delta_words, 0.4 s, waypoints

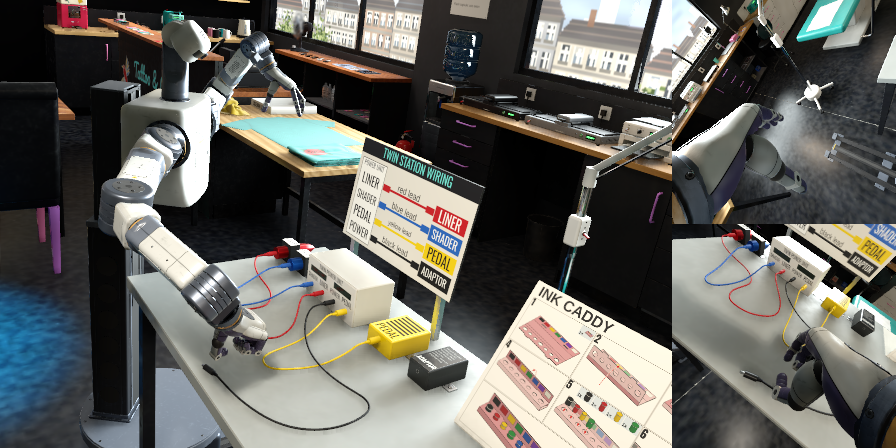R -128 670 1032, -19 97 16, 69 2 73, 10, tips 17 29 106, 18 65 108, 7 44 74, -10 40 66, -22 39 59. L -134 404 2067, 0 100 0, -100 0 5, 96, tips 15 12 123, 21 -106 124, 4 -106 125, -13 -107 122, -28 -104 102. Base. Camera 726, 4 35 94, 99 -11 0

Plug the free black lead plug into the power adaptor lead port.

R left 8 near 12 tipnear 1 ccw 4 open 1t499500500i500500500m500500500r500500500l500500500 L right 0 B500500500
